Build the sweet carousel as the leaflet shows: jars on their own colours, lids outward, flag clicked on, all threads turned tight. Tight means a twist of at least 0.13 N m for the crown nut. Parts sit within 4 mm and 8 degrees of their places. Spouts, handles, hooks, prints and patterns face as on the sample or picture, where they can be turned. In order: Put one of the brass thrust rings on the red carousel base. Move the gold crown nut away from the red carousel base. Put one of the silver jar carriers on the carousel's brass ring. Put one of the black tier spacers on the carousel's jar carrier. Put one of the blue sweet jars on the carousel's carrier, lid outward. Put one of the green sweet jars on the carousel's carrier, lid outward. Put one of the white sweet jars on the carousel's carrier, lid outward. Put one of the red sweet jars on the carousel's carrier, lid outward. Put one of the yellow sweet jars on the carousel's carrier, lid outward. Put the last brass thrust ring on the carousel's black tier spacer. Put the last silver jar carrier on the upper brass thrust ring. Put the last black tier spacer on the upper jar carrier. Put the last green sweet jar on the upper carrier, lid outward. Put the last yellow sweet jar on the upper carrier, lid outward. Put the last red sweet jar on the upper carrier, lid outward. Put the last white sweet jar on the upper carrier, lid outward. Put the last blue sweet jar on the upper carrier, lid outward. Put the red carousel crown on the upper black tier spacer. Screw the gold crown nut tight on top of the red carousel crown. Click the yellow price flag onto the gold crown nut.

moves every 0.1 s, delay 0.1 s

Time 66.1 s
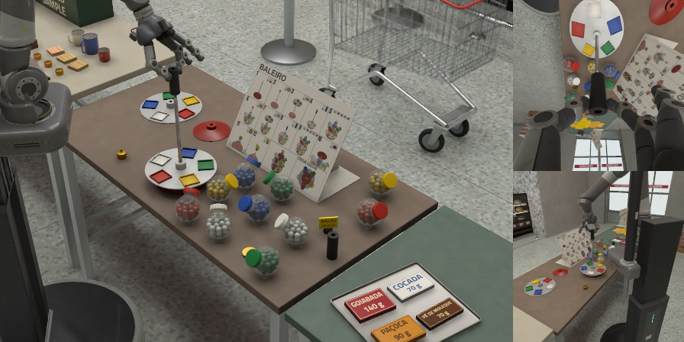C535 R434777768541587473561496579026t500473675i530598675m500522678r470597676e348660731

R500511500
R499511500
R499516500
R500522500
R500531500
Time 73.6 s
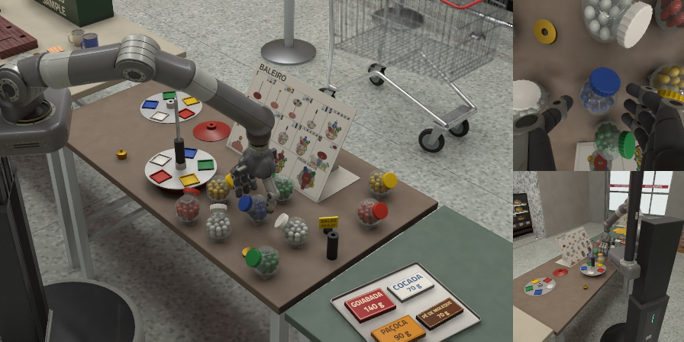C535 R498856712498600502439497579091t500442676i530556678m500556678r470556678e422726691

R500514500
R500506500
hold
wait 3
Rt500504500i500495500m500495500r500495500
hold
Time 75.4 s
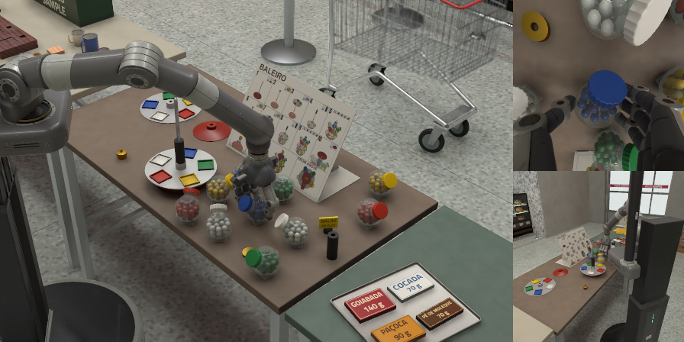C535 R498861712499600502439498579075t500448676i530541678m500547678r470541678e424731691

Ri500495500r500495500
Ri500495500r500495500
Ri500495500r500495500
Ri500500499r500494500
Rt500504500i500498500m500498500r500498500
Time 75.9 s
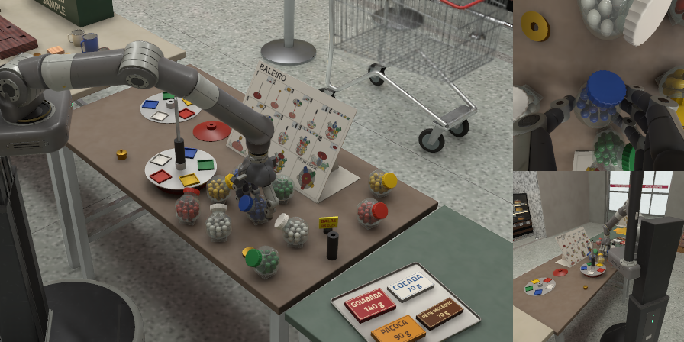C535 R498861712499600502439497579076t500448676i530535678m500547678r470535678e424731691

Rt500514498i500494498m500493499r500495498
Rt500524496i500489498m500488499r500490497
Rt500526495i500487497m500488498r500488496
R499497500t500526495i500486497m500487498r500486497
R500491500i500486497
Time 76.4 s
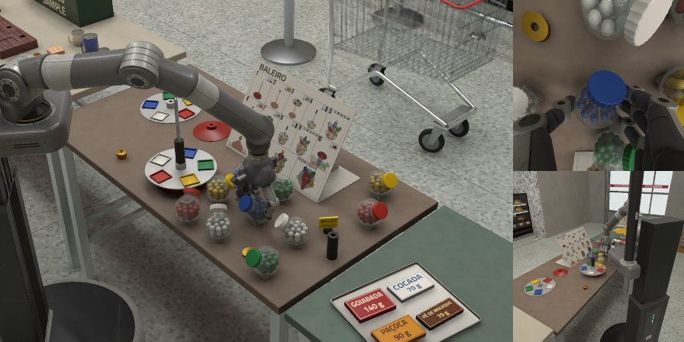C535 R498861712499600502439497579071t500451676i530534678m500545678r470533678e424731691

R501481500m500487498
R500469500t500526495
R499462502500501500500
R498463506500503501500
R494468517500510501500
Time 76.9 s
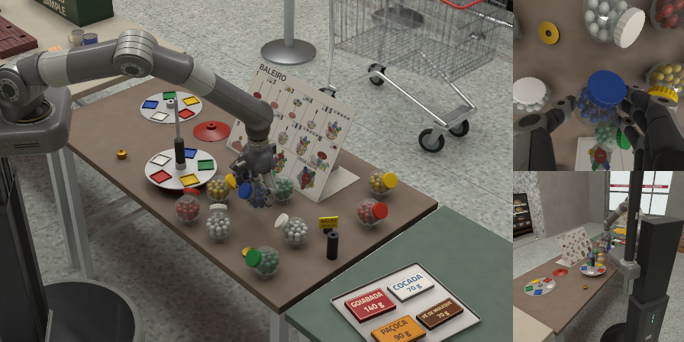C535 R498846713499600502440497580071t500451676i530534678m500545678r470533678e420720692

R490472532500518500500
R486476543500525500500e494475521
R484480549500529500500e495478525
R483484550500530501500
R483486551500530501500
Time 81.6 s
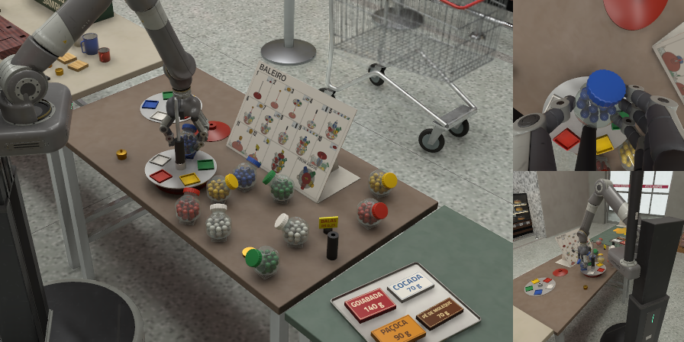C535 R439851788502600501600498499074t500448676i530535678m500546678r470534678e401695756

Rt500493500i500512500m500508500r500513500
Rt500489500i500520500m500510500r500520500
Rt500494500i500516500m500506500
Rt500499500m500503500
hold
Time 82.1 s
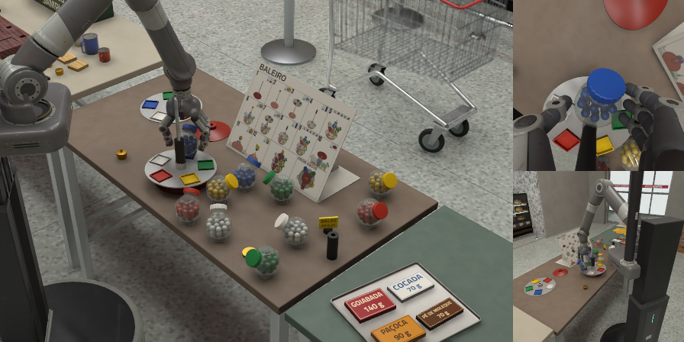C535 R439851788502600501600498499092t500440676i530554678m500556678r470554678e401695756

hold
hold
R500494500t500503500i500499500m500499500r500499500
R500487500t500507500i500497500m500497500r500497500
R500476500t500503500i500499500m500499500r500499500
R502467499t500507500i500496500m500495500r500496500
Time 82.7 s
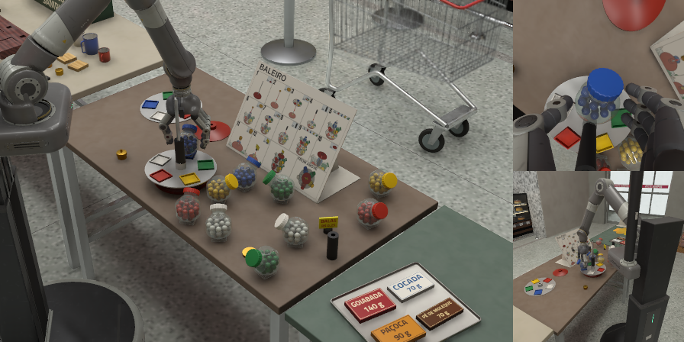C535 R439847788502600501600498499086t500445676i530554678m500554678r470554678e399691754

R511464497500502500500t500499500i500501500m500500499r500500499
R522467494500505500500t500498500i500501500m500501500r500501500
R537474491501507500500m500502500
R548478488501509500500r500501500
R552480486501510501500e516508484
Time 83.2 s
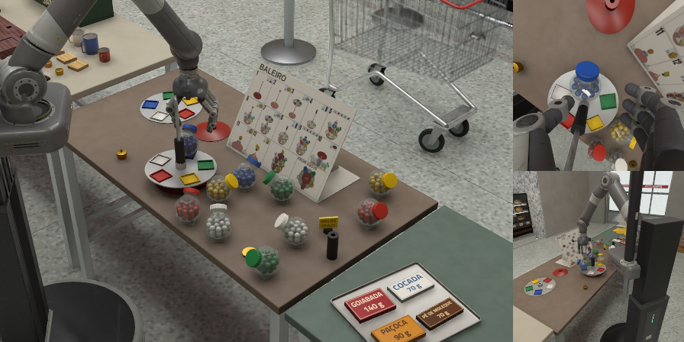C535 R452829785503600502599497490086t500444676i530554678m500554678r470554678e397686746

R553479485502511500500
R552481479502511499500
R549484473501512499500
R544488464501513499500
R538493457502513499500
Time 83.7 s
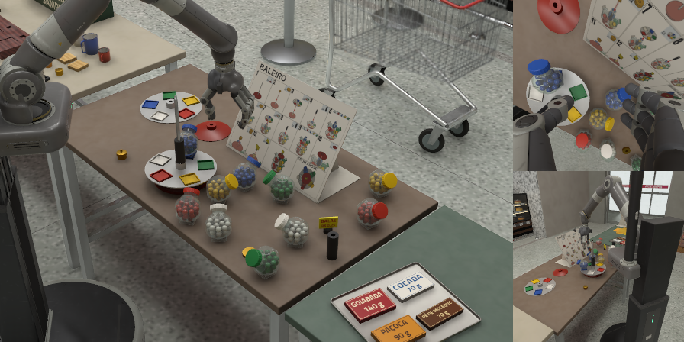C535 R480819773503600504595498468086t500444676i530554678m500554678r470554678e405691738

R529499449502513499500
R521504445502513499500
R514507444502512498500
R508510442501511498500
R505512442501511499500
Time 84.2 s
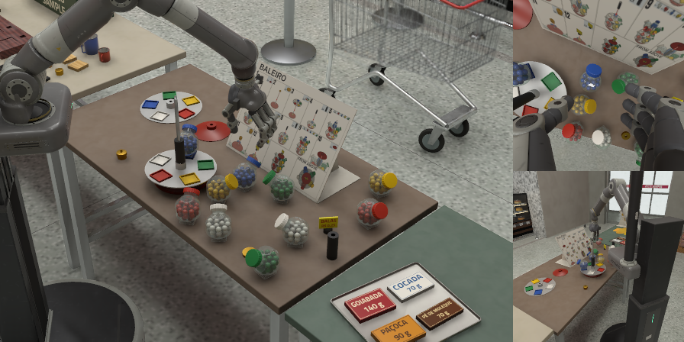C535 R493820743506600506584498446086t500444676i530554678m500554678r470554678e409694725

R504513442501511499500
R503513443501511498500
R503512443501511498500
R503512442501510499500
R504513442501510499500
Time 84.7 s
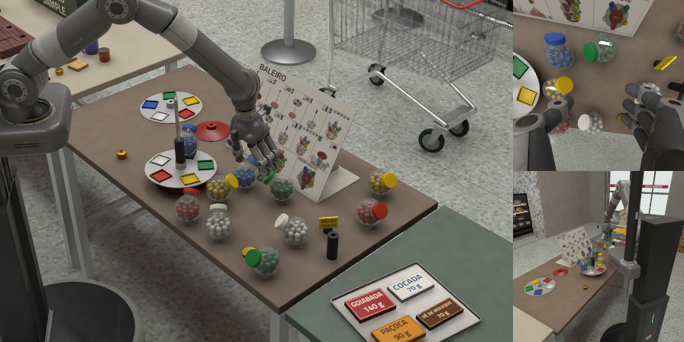C535 R495827714510599507572498431086t500444676i530554678m500554678r470554678e411696713

R504513443501511499500
R503512443500511499500e503513470
R503512443500511498500e502514470
R503513442501511498500
R503513443501511498500
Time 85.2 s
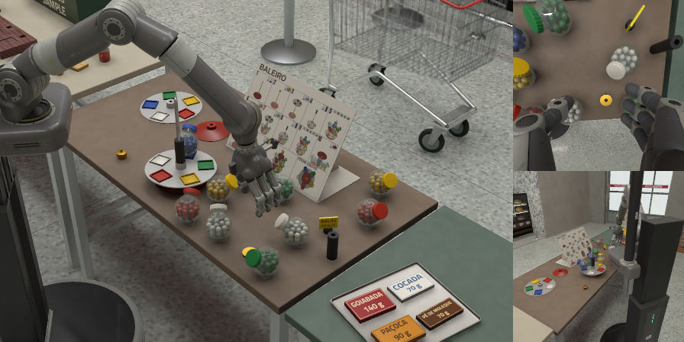C535 R497835679513599506555498416086t500444676i530554678m500554678r470554678e414706694

R504512445500510498500
R503510451500509498500
R502508461500507499500
R501506473500505499500
R501503485499503499500
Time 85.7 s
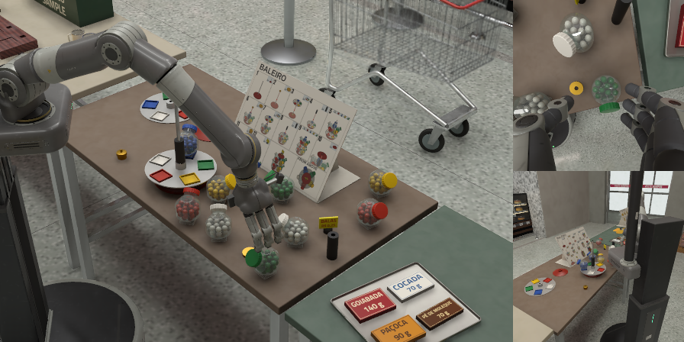C535 R498840654516599505541498409086t500444676i530554678m500554678r470554678e414714684

R501501493499502499500
hold
hold
hold
hold
R500505500
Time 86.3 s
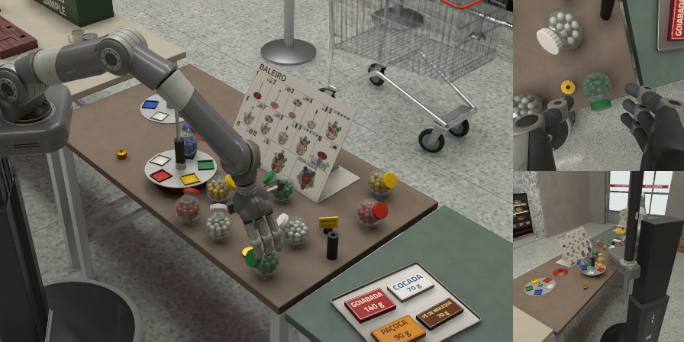C535 R499841650517598504538497407086t500444676i530554678m500554678r470554678e414716682

R501512500
R502523500500499500500
R502532501
R501535501
R500532500
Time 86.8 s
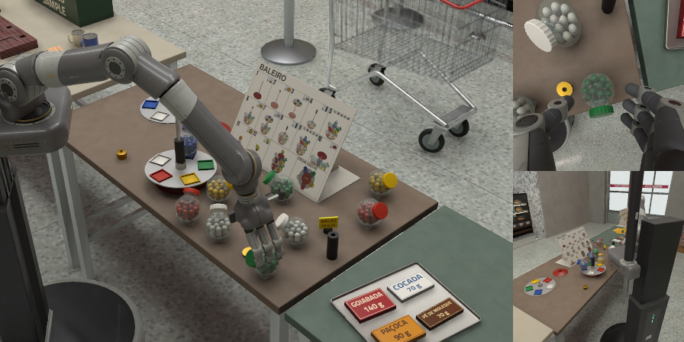C535 R500853650517598504539497408086t500444676i530554678m500554678r470554678e418725681

R500524500
R500515500
hold
R500501500
hold
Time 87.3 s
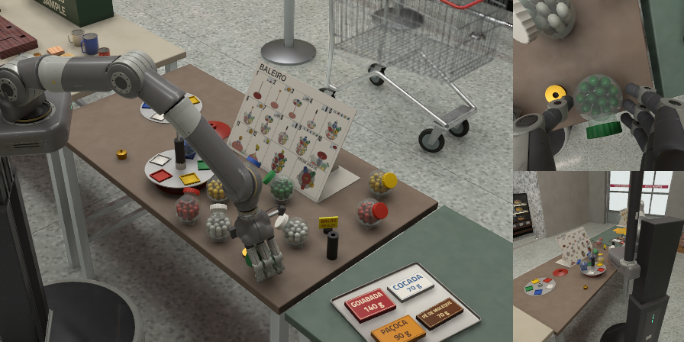C535 R500862650517598504539497408086t500444676i530554678m500554678r470554678e419731680

hold
hold
Rt500508500i500492500m500491500r500491500
Rt500512500i500488500m500488500r500488500
Rt500512500i500488500m500488500r500488500
Rt500502500i500495500m500496500r500495500
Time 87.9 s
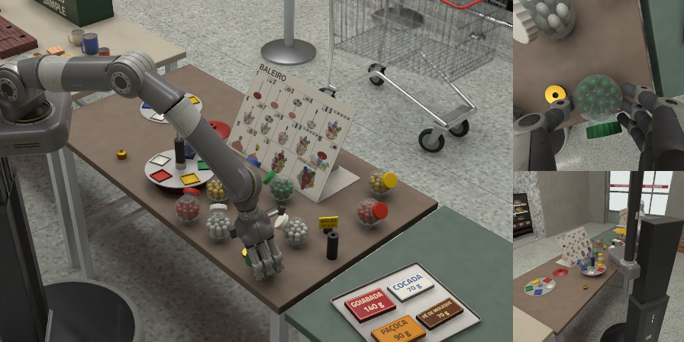C535 R500862650517598504539497408070t500452676i530544678m500545678r470544678e419731680

Rt500505499i500500499r500500499
Rt500515497i500495499m500494499r500497499
Rt500524495i500490498m500489498r500491499
Rm500488498
R499497500t500525495i500484498m500482498r500490499
R499491500i500482498m500481497r500493499
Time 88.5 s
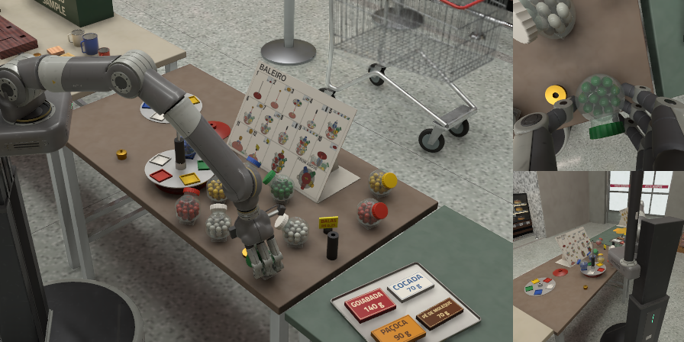C535 R499862650517598504539497408067t500456675i530545678m500546678r470535677e419730680

R499483505500497500500m500480497
R496475513500492500500i500481497
R492471524501485500500
R488472535501478500500
R485474543500473500500
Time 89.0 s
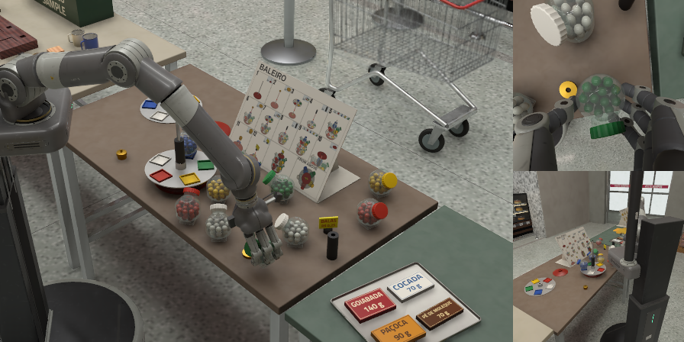C535 R497853656516598507550498414066t500456675i530545678m500546678r470529676e417722681

R484475548501470501500
R484474549501469501500
R483475548501470501500
R483476548501470501500
R484478549501469501500e491483507
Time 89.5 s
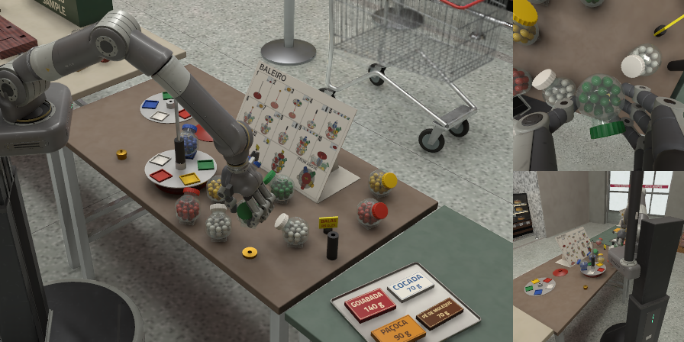C535 R488839684509598515591498459066t500456675i530545678m500546678r470529676e409703688

R484481549501469501500
R484483548501470501500
R484486549501470501500
R484489549500470501500
R483493549500470501500
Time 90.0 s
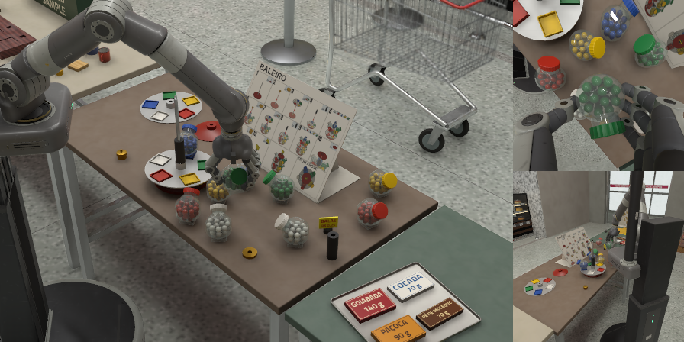C535 R480831709499598517599499511066t500456675i530545678m500546678r470529676e406697693

R484495549501470501500
R484498549501470502500
R484500549500470501500
R484502549500470501500
R483503549500470501500
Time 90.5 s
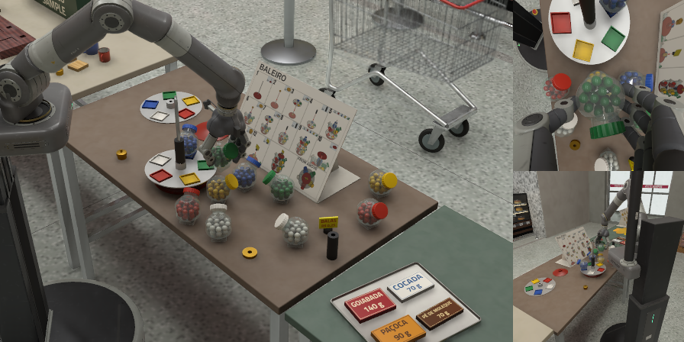C535 R470830736488598513576501565066t500456675i530545678m500546678r470529676e409696703

R483505548500471501500
R484506549500471500500
R485507545500473500500
R487508538500477500500
R491509525501484500500e509512513
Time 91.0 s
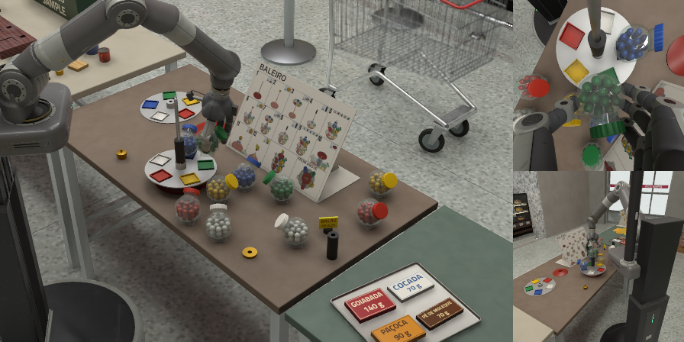C535 R461834763482598503529502596066t500456675i530545678m500546678r470529676e414700717

R495509513501492501500e507510505
R499511504e507510503
R500517501500500500500e507511502
R500518500
R500514499
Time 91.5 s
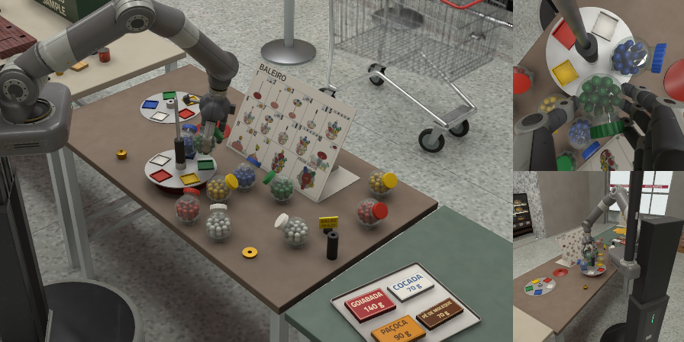C535 R459843770481598500514502599066t500456675i530545678m500546678r470529676e419707722

R500507499
R499502500
hold
hold
hold
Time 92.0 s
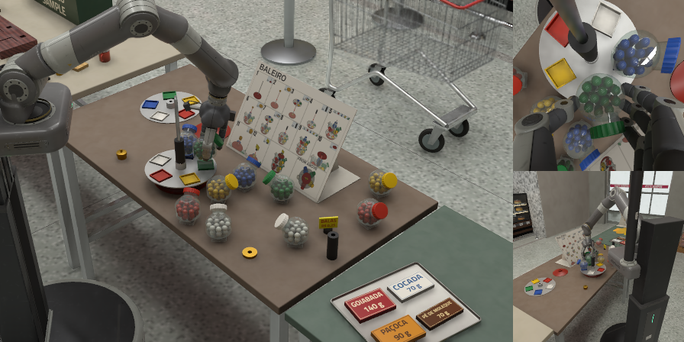C535 R459846770482598501514502599066t500456675i530545678m500546678r470529676e420709722

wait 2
R501502499500499500500
R501505498500499501500
R501507498
R501507499
R500506500
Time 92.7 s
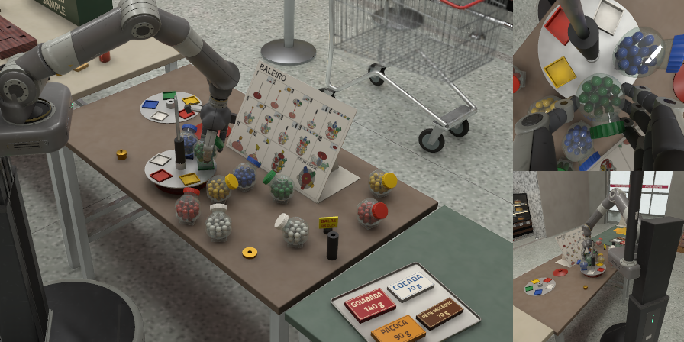C535 R459849769481598500513502599066t500456675i530545678m500546678r470529676e421711722

R500504500
hold
hold
hold
hold
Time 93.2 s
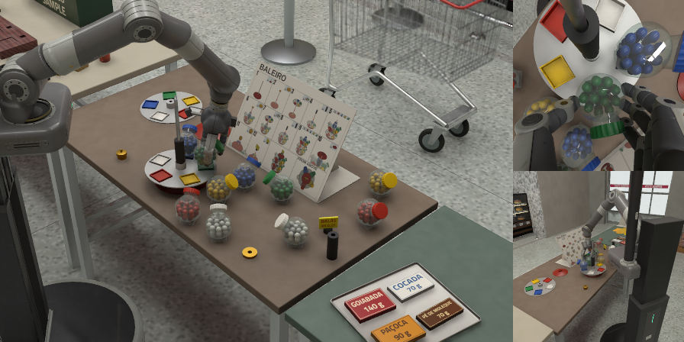C535 R459852769481598501513502599066t500456675i530545678m500546678r470529676e422713723

hold
R499500500t500512498i500491499m500489499
Rt500499500i500499500m500499500
Rt500499500i500501500m500501500r500502500
Rt500498500i500503500m500503500r500503500
Rt500498500i500504500m500504500r500505500
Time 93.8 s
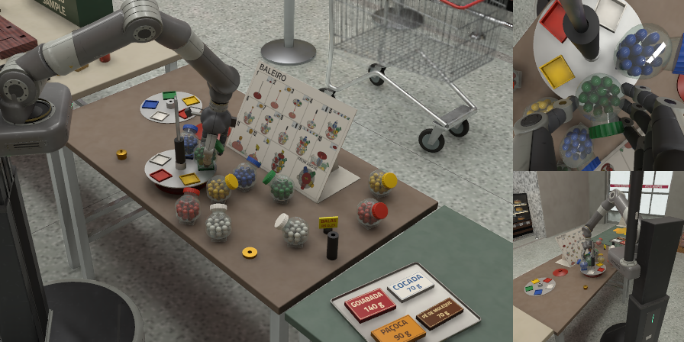C535 R459852769481598501513502599070t500454676i530547678m500547678r470530676e422713723

Rt500493500i500508500m500508500r500513501
Rt500490500i500508500m500508500r500519502
Rt500493500i500503500m500504500r500517502
Rm500499500
hold
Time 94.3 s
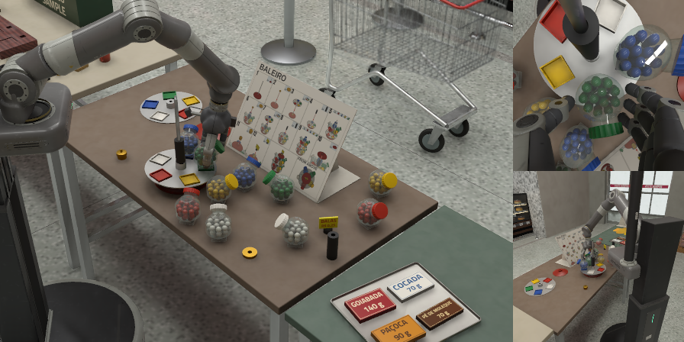C535 R459852770481598501513502599086t500445676i530554679m500555678r470551678e422713723

Rr500502500
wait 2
R500494500
R500487500
R500476500
R500467500
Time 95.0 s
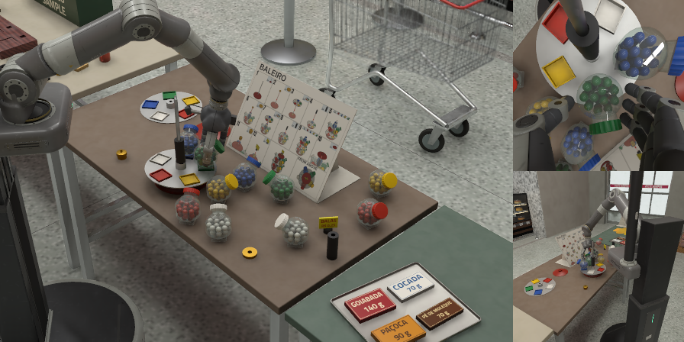C535 R459849769481598501513502599085t500445676i530554679m500554678r470553678e421711722

R500461500
R500461500
R500470500
R499479500
R500483500
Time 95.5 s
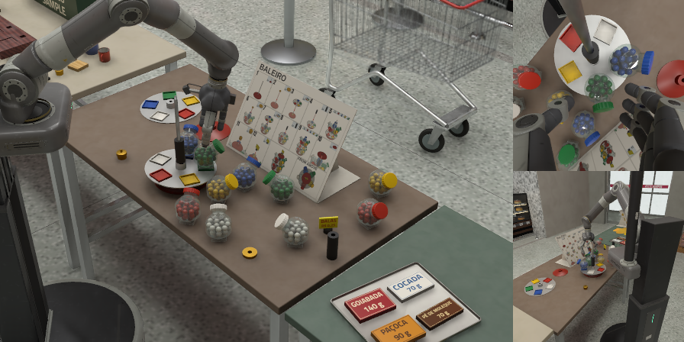C535 R459830770481598501513502599085t500445676i530554679m500554678r470553678e413699721

R500481500
R500475500
R500470500
R500475500
R500484499
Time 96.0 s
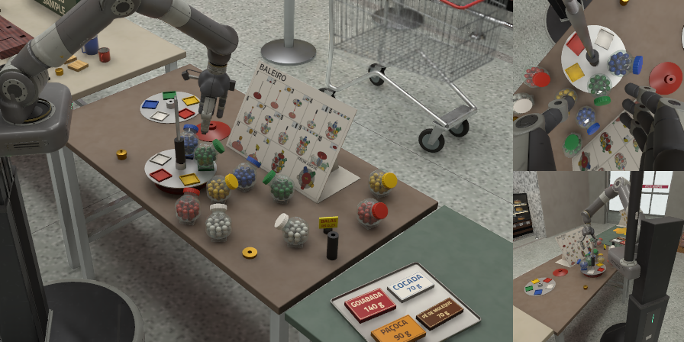C535 R459817770481598501513502599085t500445676i530554679m500554678r470553678e408692720

R500493499
hold
hold
hold
B499500497
B497500487
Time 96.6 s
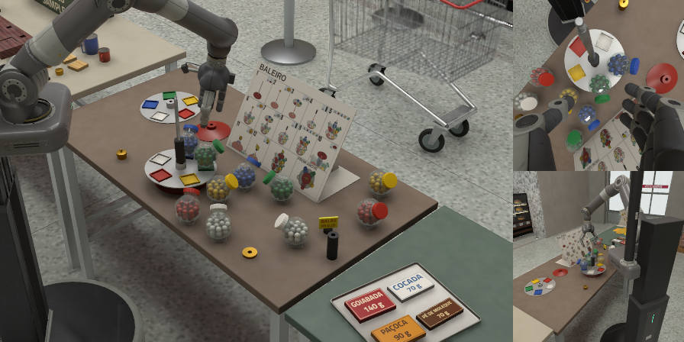C535 R459813769481598501513502599085t500445676i530554679m500554678r470553678e406690719

R500500500 B494500472
R501500498 B491500459
B488501448
B486501439
R499499499 B484501433
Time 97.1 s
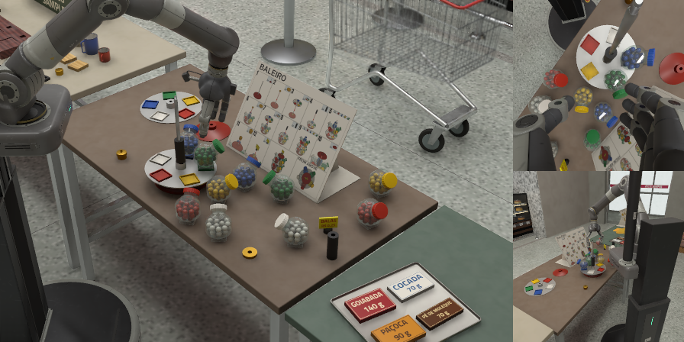C535 R460813748481598503528502596085t500445676i530554679m500554678r470553678e400691704

B484501431
B484501430
B485501432
B486501438
B488501447
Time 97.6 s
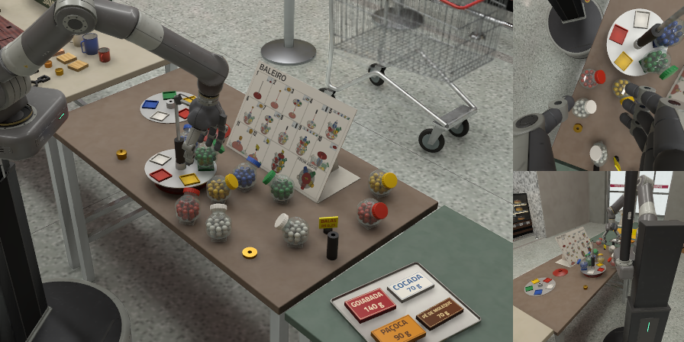C535 R455813713482598508550502587085t500445676i530554679m500554678r470553678e387690687

B490501458
B493500470
R501500501 B497500484
R501500502
hold
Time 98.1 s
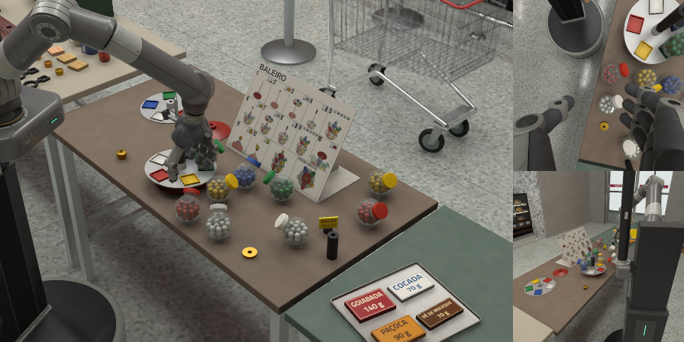C535 R448813694484598511562502579085t500445676i530554679m500554678r470553678e377690678

hold
hold
R503504500500501499500t500497500i500502500m500503500r500503500
R508510500499503498500
R513519498498506497500
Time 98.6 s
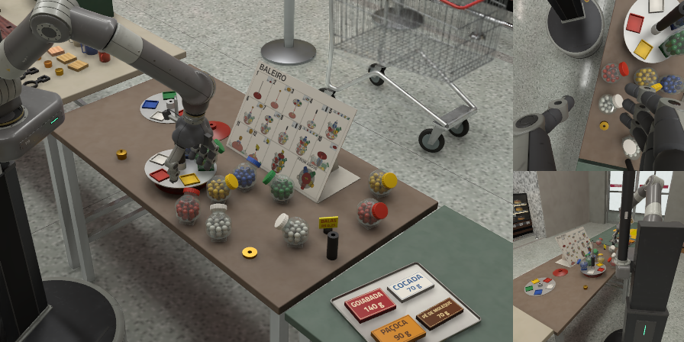C535 R449814694485598510563501578087t500444676i530554679m500555678r470554678e379692678

R520526497497509495500
R526535498496511493500t500499500
R530540498495513492500
R528537498496512493500
R523530498496509494500
